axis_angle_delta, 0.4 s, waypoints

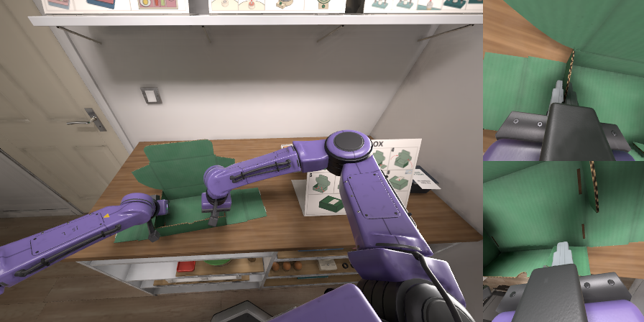R 446 -23 43, 3 17 -99, -14 -98 -17, 0. L 552 164 27, 52 -7 -85, -14 -99 0, 7. Base. Head -18 43. Camera 127 -27 609, 70 -23 -68, -31 -95 0

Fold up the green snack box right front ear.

right position: 2.3 -2.7 5.5; rotation: -0.96 0.15 0.24 2.8; gripper: 4.0
left position: 0.1 0.2 -0.8; rotation: -0.30 -0.89 0.34 0.7; gripper: 0.0
base: 0.0 0.0 0.0
